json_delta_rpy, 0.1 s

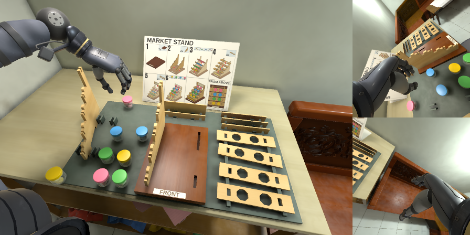R 399 -457 1148, 0 0 -100, 100 0 0, 96, tips 15 -12 123, 21 106 124, 4 106 125, -13 107 122, -28 104 102. L 473 380 1032, 4 -3 -100, -34 94 -4, 26, tips 15 -26 124, 21 -67 125, 4 -68 125, -13 -68 121, -28 -70 109. Base. Head 22 46. Camera 125 30 1374, 64 26 -72, 38 -93 0

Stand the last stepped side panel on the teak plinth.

{"left": {"position": {"x": -2.3, "y": 23.6, "z": -3.3}, "rotation": {"roll": 0.4, "pitch": 0.5, "yaw": 1.6}, "grip": 0.28}}
